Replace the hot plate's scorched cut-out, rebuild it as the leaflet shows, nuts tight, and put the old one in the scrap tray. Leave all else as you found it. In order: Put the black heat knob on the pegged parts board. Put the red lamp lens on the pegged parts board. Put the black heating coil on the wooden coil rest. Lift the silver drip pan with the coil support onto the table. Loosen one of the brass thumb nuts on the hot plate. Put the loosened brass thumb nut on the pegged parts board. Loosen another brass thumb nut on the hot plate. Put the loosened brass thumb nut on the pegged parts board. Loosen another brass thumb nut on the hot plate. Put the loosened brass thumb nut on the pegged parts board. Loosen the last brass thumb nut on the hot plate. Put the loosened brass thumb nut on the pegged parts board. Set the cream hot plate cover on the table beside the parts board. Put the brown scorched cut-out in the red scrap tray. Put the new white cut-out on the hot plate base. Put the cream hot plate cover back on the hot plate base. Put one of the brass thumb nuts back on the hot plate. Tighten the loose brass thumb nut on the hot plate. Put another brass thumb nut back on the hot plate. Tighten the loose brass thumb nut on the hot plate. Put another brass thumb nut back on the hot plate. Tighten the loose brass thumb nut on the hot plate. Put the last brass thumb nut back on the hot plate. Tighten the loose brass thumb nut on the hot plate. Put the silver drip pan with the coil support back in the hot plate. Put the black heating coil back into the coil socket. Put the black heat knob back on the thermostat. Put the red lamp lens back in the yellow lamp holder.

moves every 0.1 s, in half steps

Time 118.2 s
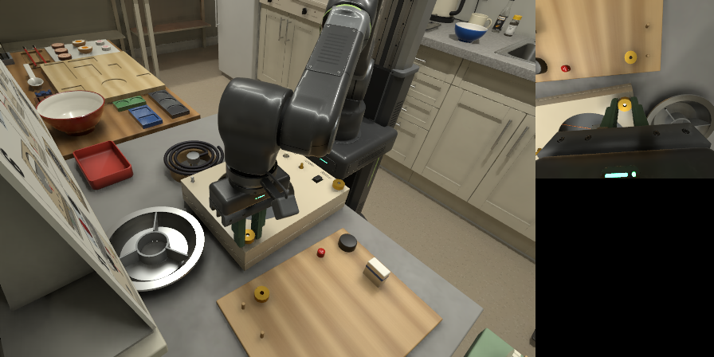C540 R502605333500600500418500442022e544506405

R500498503500384500500
R500498503500382500500
R500498503500382500500
R500498503500384500500
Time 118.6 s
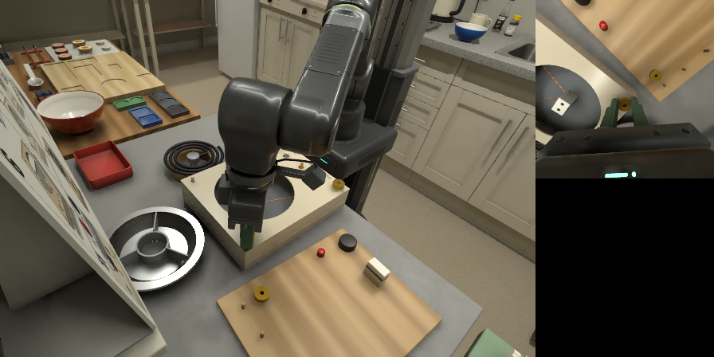C540 R502605333500600500502500400022e544506405

R500498503500384500500
R500498503500392500500
R498494501500432500500
R500490503500474500500
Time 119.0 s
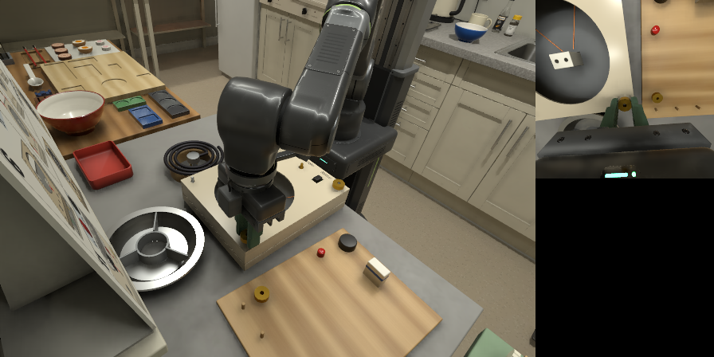C540 R502604333500600501560500420022e544506405

hold
hold
hold
R503478498500526500500
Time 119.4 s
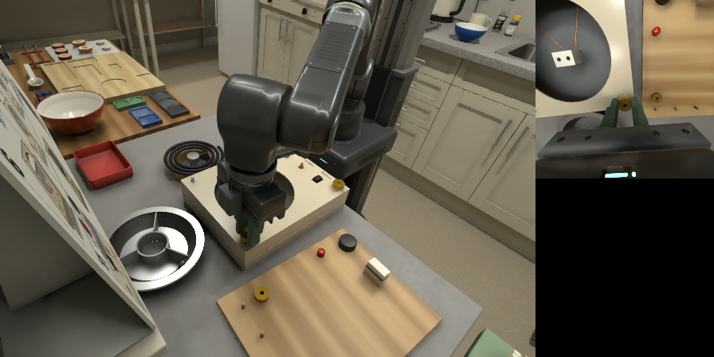C540 R502603333500600500559500419022e544505406

R508460494500556500500
R515464490498584501500
R518482487500604500500
R518494487500612500500
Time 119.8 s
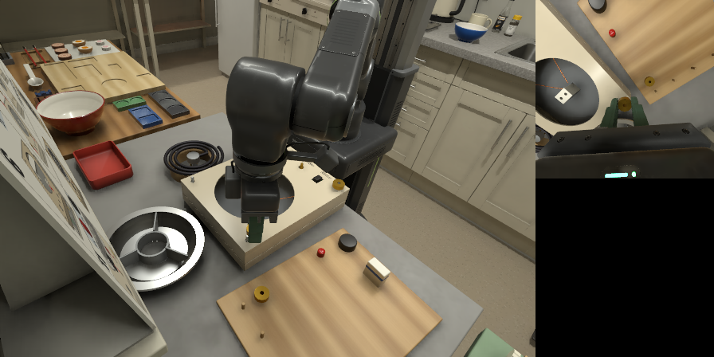C540 R505598331500600500497500400022e546504406

R518498487500616500500
R518498487500616500500
R520498486500616500500
R520498486500616500500
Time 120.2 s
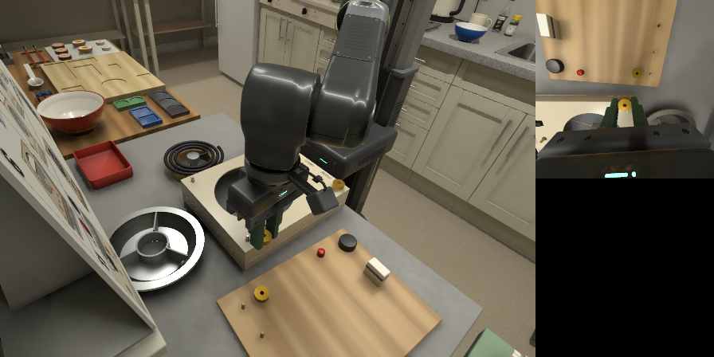C540 R509598327500600500422500437022e548505405

R518500487500616500500
R516502488500616500500
R518504487500616500500
R520506486500616500500
